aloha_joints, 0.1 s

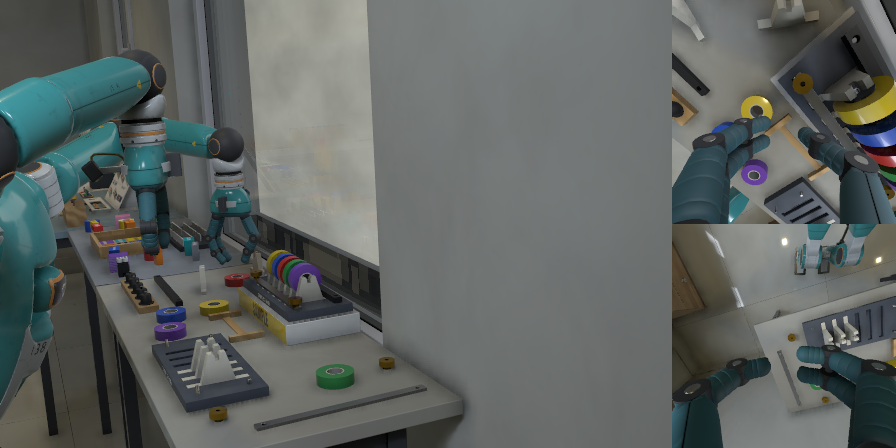R joints 154 97 -90 128 125 -99 -26, 357 -256 263, 0 0 -100, 0 100 0, 25, tips 0 -22 130, 12 20 130, -12 20 130. L joints 123 92 -87 114 -77 86 19, 471 309 124, -1 2 -100, 88 -48 -2, 30, tips 0 24 145, 12 -22 146, -12 -23 146. Torso joints 344. Base. Camera 450 -1346 487, 14 97 -18, 99 -15 -6
[2.148, 1.605, -1.524, 1.991, -1.340, 1.496, 0.334, 0.24, 0.000, 0.024, 0.145, 0.012, -0.022, 0.146, -0.012, -0.023, 0.146, 2.685, 1.694, -1.564, 2.229, 2.177, -1.736, -0.453, 0.20, 0.000, -0.022, 0.130, 0.012, 0.020, 0.130, -0.012, 0.020, 0.130, 0.344, 0.000, 0.000, 0.000]

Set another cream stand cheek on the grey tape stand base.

[2.112, 1.694, -1.530, 1.894, -1.348, 1.498, 0.302, 0.24, 0.000, 0.024, 0.145, 0.012, -0.022, 0.146, -0.012, -0.022, 0.146, 2.688, 1.693, -1.563, 2.227, 2.179, -1.739, -0.452, 0.20, 0.000, -0.022, 0.130, 0.012, 0.020, 0.131, -0.012, 0.020, 0.131, 0.343, 0.000, 0.000, 0.000]
